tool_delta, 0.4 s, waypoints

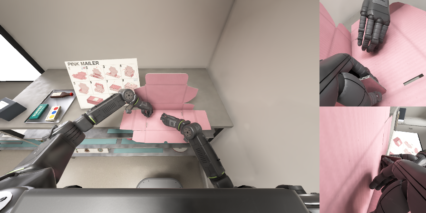R 56 579 358, 0 61 79, -100 -5 4, 46, tips 11 8 104, 15 63 105, 3 70 105, -10 71 102, -23 73 92. L -76 573 378, 2 100 -9, -99 0 -15, 0, tips 12 -32 103, 18 -42 104, 4 -43 105, -11 -44 102, -23 -45 91. Base. Head 0 52. Camera 1452, 0 78 62, 100 0 0

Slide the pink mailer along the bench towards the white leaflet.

R506529502499501499502t502501500i503506500m500500500r500500500 L494530503500501499500t504484494i499507497m500506497r501504498l500501500 B500500500
